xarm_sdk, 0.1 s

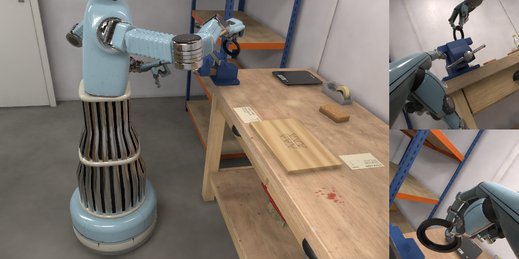R 566 -19 1108, 21 37 -91, 72 57 39, 4, tips 16 77 126, 25 97 127, 7 98 127, -10 64 58, -22 62 51. L 316 178 842, 48 -48 -73, -74 24 -64, 92, tips 16 -23 126, 29 -200 92, 6 -63 69, -9 -58 62, -21 -57 57. Camera 57 -1356 1507, 23 82 -53, 97 -22 7
right.set_servo_cartesian([565.7, -19.0, 1107.9, 156.6, -8.5, 131.7])
right.set_gripper_position(34)
right.move_thumb(16.4, 76.9, 125.9)
right.move_index(25.5, 97.4, 127.0)
right.move_middle(7.2, 98.1, 126.9)
right.move_ring(-9.9, 63.9, 58.0)
right.move_little(-22.0, 62.1, 50.7)
left.set_servo_cartesian([315.9, 177.8, 842.3, -139.1, -13.8, -119.5])
left.set_gripper_position(726)
left.move_thumb(16.1, -22.9, 126.4)
left.move_index(29.0, -200.5, 92.5)
left.move_middle(5.6, -62.7, 68.9)
left.move_ring(-9.1, -58.5, 62.3)
left.move_little(-20.7, -57.5, 56.8)

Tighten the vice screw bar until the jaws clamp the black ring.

right.set_servo_cartesian([556.2, 4.3, 1120.7, 166.2, -10.0, 121.6])
right.set_gripper_position(0)
right.move_thumb(16.9, 82.8, 123.6)
right.move_index(24.5, 92.7, 125.5)
right.move_middle(6.7, 95.4, 126.1)
right.move_ring(-10.3, 64.4, 58.2)
right.move_little(-21.2, 61.7, 50.9)
left.set_servo_cartesian([315.9, 178.3, 842.3, -139.1, -13.9, -119.5])
left.set_gripper_position(729)
left.move_index(29.5, -201.3, 92.2)
left.move_ring(-9.4, -57.5, 63.7)
left.move_little(-19.3, -58.4, 56.4)
